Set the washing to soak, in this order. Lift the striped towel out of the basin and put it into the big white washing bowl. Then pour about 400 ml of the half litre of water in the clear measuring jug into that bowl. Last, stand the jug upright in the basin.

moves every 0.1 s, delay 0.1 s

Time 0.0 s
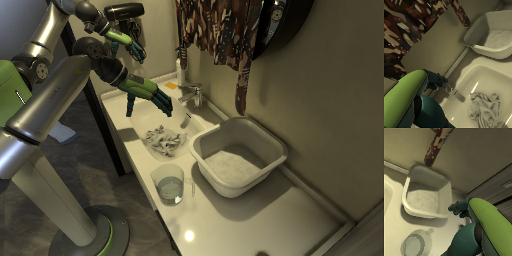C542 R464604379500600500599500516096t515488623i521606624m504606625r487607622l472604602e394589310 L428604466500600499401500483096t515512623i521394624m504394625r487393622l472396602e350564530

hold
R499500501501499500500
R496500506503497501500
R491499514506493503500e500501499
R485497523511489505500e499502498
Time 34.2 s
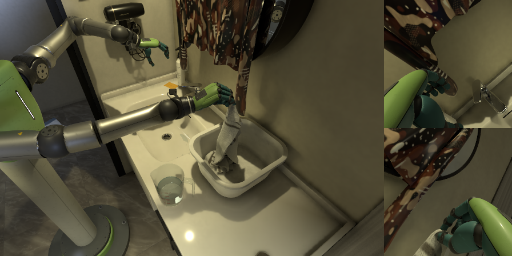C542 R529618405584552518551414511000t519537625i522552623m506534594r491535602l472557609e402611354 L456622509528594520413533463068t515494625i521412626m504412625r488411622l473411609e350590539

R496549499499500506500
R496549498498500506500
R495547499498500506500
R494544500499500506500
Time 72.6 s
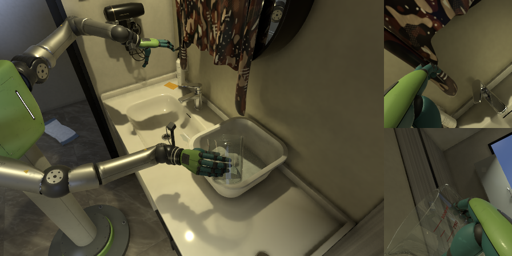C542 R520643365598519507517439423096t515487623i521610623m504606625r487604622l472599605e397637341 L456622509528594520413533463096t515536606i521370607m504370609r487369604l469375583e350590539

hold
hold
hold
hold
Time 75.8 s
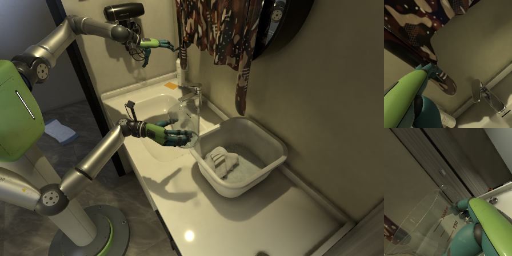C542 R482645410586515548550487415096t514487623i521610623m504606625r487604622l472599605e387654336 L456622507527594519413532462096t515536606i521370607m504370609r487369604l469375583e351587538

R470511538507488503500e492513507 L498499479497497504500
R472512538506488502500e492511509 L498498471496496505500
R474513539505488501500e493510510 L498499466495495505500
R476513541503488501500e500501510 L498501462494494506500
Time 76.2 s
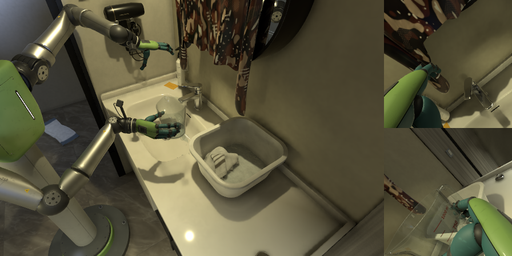C542 R467651430574513566567497426096t514487623i521610623m504606625r487604622l472599605e384659340 L455622493518597514414523454096t515536606i521370607m504370608r487369604l469375583e358572531

R478513540502488500500e505494509 L497502462494494506500
R480514540501488500500e503497511 L497505464495494506500
R480515541500488500500e499501515 L496508467495495505500
R481515539500488500500e496505516 L495511471495496505500
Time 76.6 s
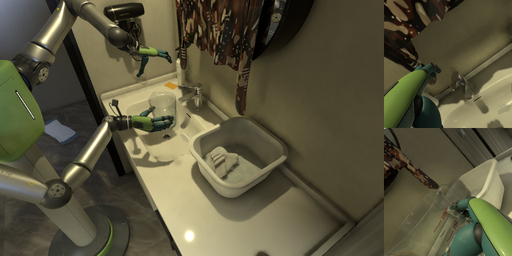C542 R459657446563512577578498437096t514487623i521610623m504606625r487604622l472599605e385658345 L453624479510599508417513446096t515536606i521370607m504370608r487369604l469375583e368561521

R481514538500489500500e493508518 L495513473496496505500
R484511533499490500500 L496513477497496504500
R488509526499492500500 L497511483497497503500
R491506518500494500500t502551502r500492502 L498508489
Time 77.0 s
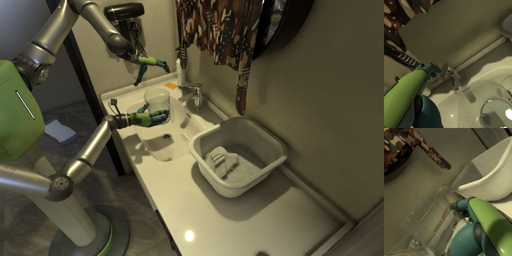C542 R452662461550512586586498450096t514487623i521610623m504606625r487604622l472599605e382661353 L451630468503600503419505441096t515536606i521370607m504370608r487369604l469375583e375557514

R494504511 L499504494498499501500
R497502504500499500500 L499502497
L500500499500500500500
hold
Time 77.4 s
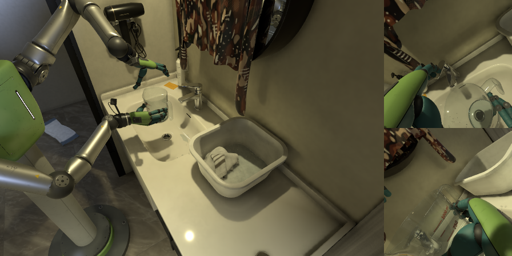C542 R450663464548512587588498452096t514487623i521610623m504606625r487604622l472599605e381661354 L451631466503600502420504440096t515536606i521370607m504370608r487369604l469375583e376557513

hold
hold
hold
hold
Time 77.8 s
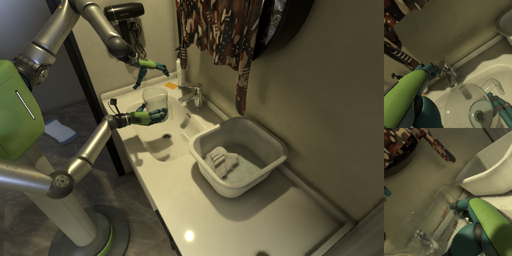C542 R450663464548512587588498452096t514487623i521610623m504606625r487604622l472599605e381661354 L451631466503600502420504440096t515536606i521370607m504370608r487369604l469375583e376557513

hold
hold
hold
hold
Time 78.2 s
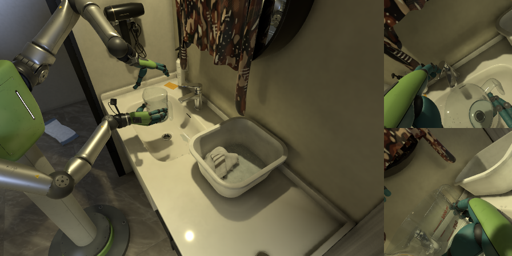C542 R450663464548512587588498452096t514487623i521610623m504606625r487604622l472599605e382661354 L451631466503600502420504440096t515536606i521370607m504370608r487369604l469375583e376557513

hold
hold
hold
hold
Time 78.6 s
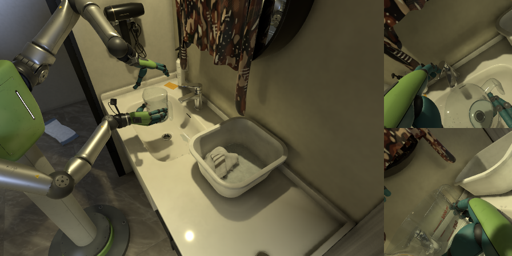C542 R450663464548512587588498452096t514487623i521610623m504606625r487604622l472599605e382661354 L451631467503600502420504440096t515536606i521370607m504370608r487369604l469375583e376557513

hold
Rt503551502
hold
hold
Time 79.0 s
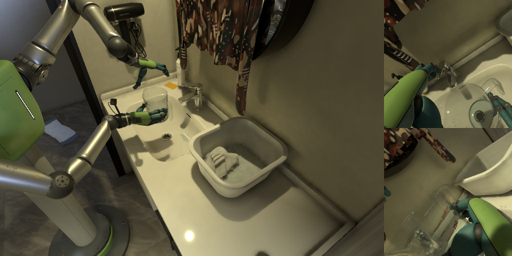C542 R450663464548512587588498452096t515487623i521610623m504606625r487604622l472599605e382661354 L451631467503600502420504440096t515536606i521370607m504370608r487369604l469375583e376557513

hold
hold
hold
hold
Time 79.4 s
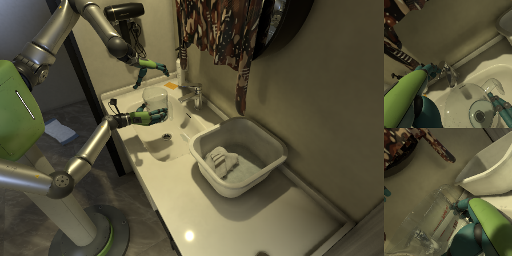C542 R450663464548512587588498452096t515487623i521610623m504606625r487604622l472599605e382661354 L451631467503600502420504440096t515536606i521370607m504370608r487369604l469375583e376557513

hold
hold
hold
hold
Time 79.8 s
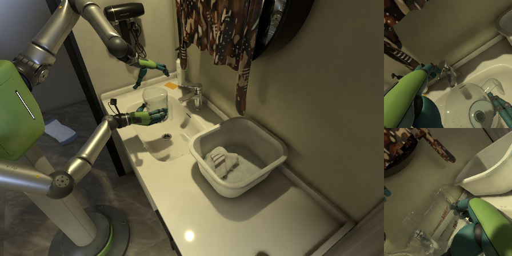C542 R450663464548512587588498452096t515487623i521610623m504606625r487604622l472599605e382661354 L451631467503600502420504440096t515536606i521370607m504370608r487369604l469375583e376557513

hold
hold
Rt501551502r501493501
hold
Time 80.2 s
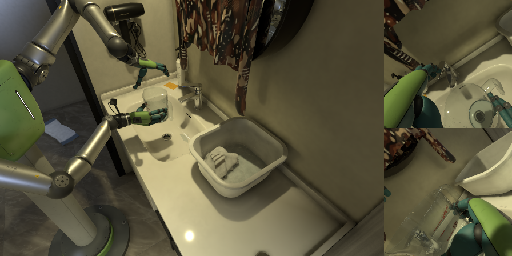C542 R450663464548512587588498452096t515487623i521610623m504606625r487604622l472599605e382661354 L451631467503600502420504440096t515536606i521370607m504370608r487369604l469375583e376557513

L500501500t500498503i500503503m500502502r500502502l501502503
L500505499t500497503i500502502m500501501
L500510498t500498502i500502502m500502502r500502502
L500517498t500497502i500503502m500502501
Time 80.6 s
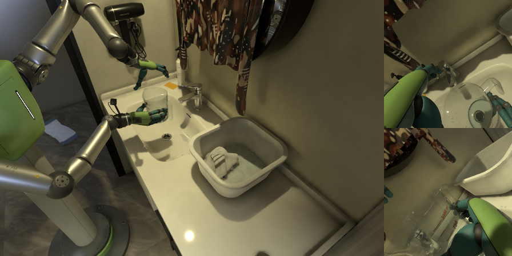C542 R450663464548512587588498452096t515487623i521610623m504606625r487604622l472599605e381661354 L451634466503600502420504440096t515534609i521373609m504372610r487371607l470377586e377557512

L500523497t499500500i500501500m500501500
L500523497t500501500
L501521498t500501499
L500518499i500499500
